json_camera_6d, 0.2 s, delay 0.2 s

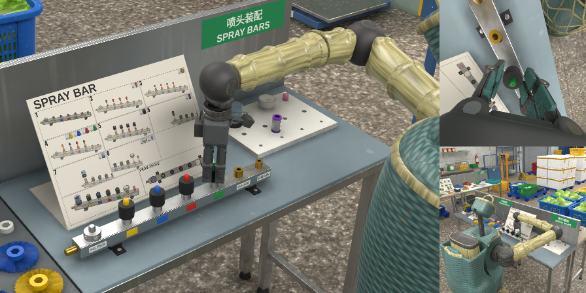R -13 53 1706, -5 84 54, -5 54 -84, 41. Base. Camera 1050, 4 -84 -54
{"arm": {"position": [-0.013, 0.053, 1.706], "rotation": [0.997, 0.071, -0.020, -0.055, 0.538, -0.841], "gripper": 0.041}, "base": [0.000, 0.000, 0.000]}

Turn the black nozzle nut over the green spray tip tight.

{"arm": {"position": [-0.013, 0.054, 1.707], "rotation": [0.973, -0.081, 0.216, 0.225, 0.535, -0.814], "gripper": 0.041}, "base": [0.000, 0.000, 0.000]}
